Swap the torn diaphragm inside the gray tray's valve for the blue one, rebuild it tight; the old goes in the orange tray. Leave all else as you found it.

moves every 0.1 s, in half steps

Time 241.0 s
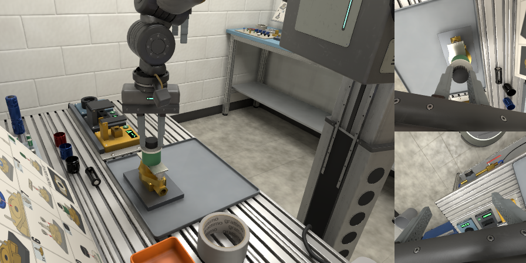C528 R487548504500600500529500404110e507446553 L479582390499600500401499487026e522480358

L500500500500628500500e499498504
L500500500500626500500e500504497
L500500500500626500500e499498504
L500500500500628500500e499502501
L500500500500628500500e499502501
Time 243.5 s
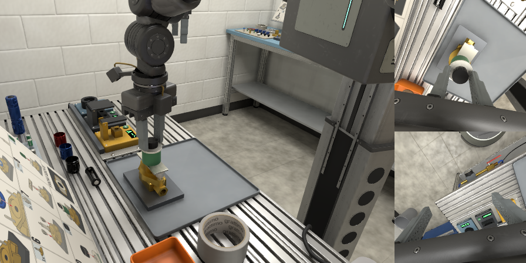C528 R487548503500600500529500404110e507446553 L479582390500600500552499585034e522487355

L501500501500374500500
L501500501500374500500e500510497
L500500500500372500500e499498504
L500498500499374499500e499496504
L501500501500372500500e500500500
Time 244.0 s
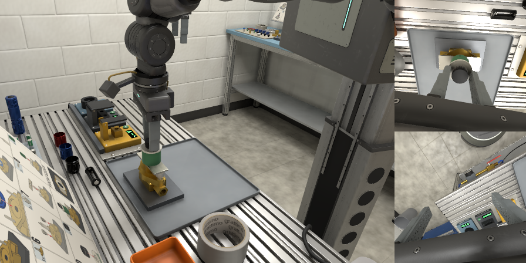C528 R487548504500600500529500404110e507446553 L479582390500600500450500586034e522490354

L500500500500372500500e500500500
L500500497500374500500e501494499
L501500499500372500500e500500500
L500500500500374500500e500500500
L500500500500374500500e500500500
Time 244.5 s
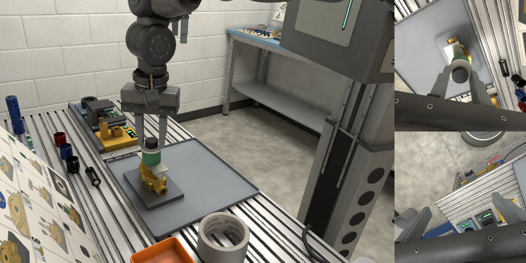C528 R487548503500600500529500404110e507446553 L479582390500600500400500496034e522490354

L500498500500374500500e500500500
L500498500500374500500e499496504
L501500499500372500500
L500500500500374500500e500500500
L503502500501372499500e500500500
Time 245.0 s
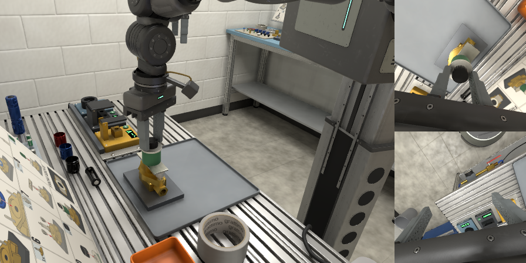C528 R487548503500600500529500404110e507446553 L479582390499600500456499410034e522491354

L500500500500378500500e499496504
L501500501500404500500
L500498500500436500465
L500500500500470500500e500500500
hold
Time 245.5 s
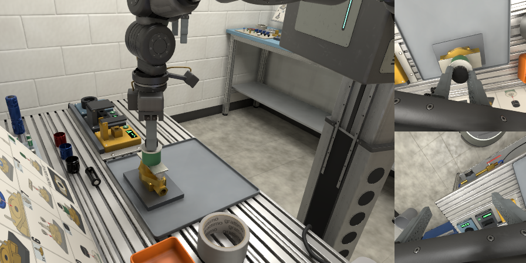C528 R487548503500600500529500404110e507446553 L479582390500600499515499401027e522491354

L500500500
hold
hold
L500500500500548500500
L500500500500596500500
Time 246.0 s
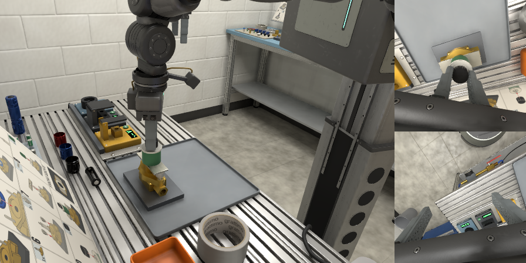C528 R487548503500600500529500404110e507446553 L479582390500600500495500400027e522490354

L500500500500626500500e499470513
L500500500500626500500
L500500500500626500500
L500500500500626500500
L500500500500626500500e500468518
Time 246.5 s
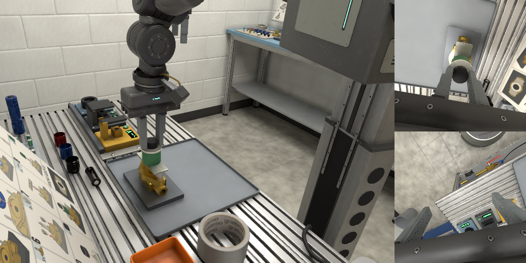C528 R487548503500600500529500404110e507446553 L479582390499600500410500457027e522484357

L500500500500626500500e500476516
L500500500500626500500e499492507
L500500500500626500500e500500500
L500500500500628500500e499502501
L500500500500626500500e499500504
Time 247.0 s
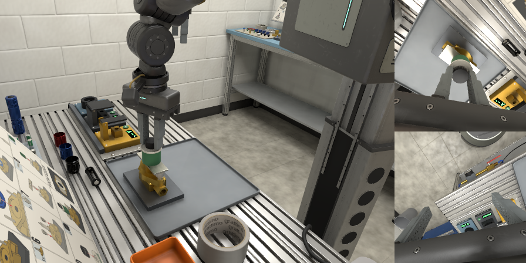C528 R486548503500600500529500404110e507446553 L479582390500600501413500550027e522480358

L500500500500626500500e499500504
L500500500500628500500e499504501
L500500500500628500500
L500500500500626500500e499502501
L500500500500626500500e499502501
